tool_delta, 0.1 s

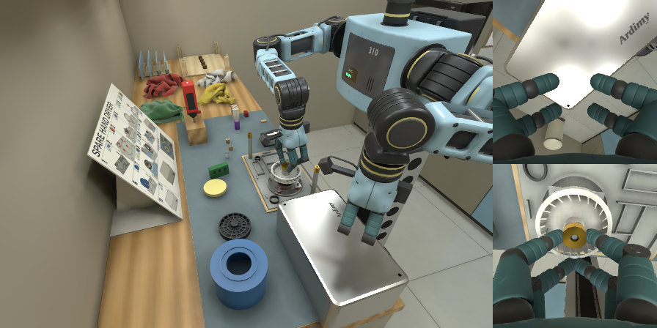R 118 480 613, 9 100 4, -38 -1 93, 20, tips 18 -18 130, 19 18 131, -19 4 126, -19 -6 126. L 194 396 311, 0 100 1, 53 0 85, 28, tips 19 22 110, 19 -22 109, -19 -22 109, -19 22 109. Base. Camera 1440, -2 62 79, 100 3 0

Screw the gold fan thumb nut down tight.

R503488500508500576485t500522491i500465480m500481488r500519489 L500500500500500500499t500501500i500500500m500500500r500500500 B500500500
